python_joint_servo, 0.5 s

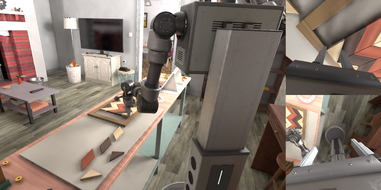R joints 128 6 -85 127 -71 35 -141, 315 -26 550, 0 0 -100, 0 -100 0, 110. L joints -3 7 8 97 52 -99 44, 353 409 47, 0 0 -100, 97 23 0, 43. Torso joints 902. Base. Camera -700 415 621, 92 -9 -38, -9 -100 4
right.servo_j([2.242, 0.103, -1.479, 2.217, -1.242, 0.613, -2.461])
right.gripper.move(0.110)
left.servo_j([-0.047, 0.121, 0.142, 1.696, 0.904, -1.731, 0.770])
left.gripper.move(0.043)
torso.move(0.902)
base.move(0.000, 0.000, 0.000)

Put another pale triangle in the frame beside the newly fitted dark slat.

left.servo_j([-0.042, 0.118, 0.143, 1.688, 0.906, -1.726, 0.773])
left.gripper.move(0.057)
